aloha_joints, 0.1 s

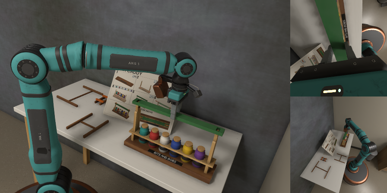R joints 51 -7 100 1 87 -143, 394 -402 235, 1 0 -100, -100 -4 -1, 37. Camera -428 -718 735, 78 45 -44, 54 -84 10
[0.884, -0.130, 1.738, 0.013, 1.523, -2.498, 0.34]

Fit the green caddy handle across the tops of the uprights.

[0.884, -0.132, 1.781, 0.012, 1.480, -2.499, 0.00]
